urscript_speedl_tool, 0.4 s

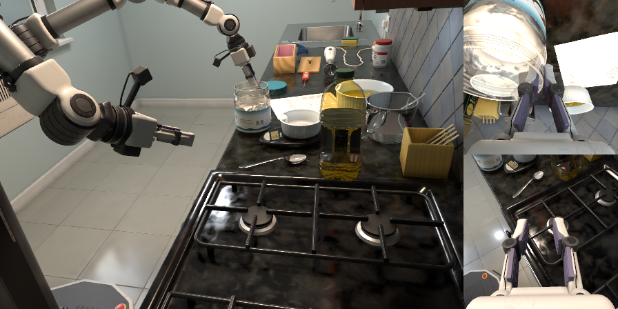R -130 304 641, 59 51 63, 73 0 -69, 34. L 43 413 1254, 34 94 -8, 23 0 97, 5. Camera 567, -4 48 87, 100 9 0

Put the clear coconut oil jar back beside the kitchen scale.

speedl(in_tool([0.000, 0.000, 0.000, 0.00, 0.00, 0.00]), a=5) # right
rq_move(165) # right
speedl(in_tool([0.009, 0.000, 0.030, 0.00, 0.00, 0.00]), a=5) # left
rq_move(255) # left
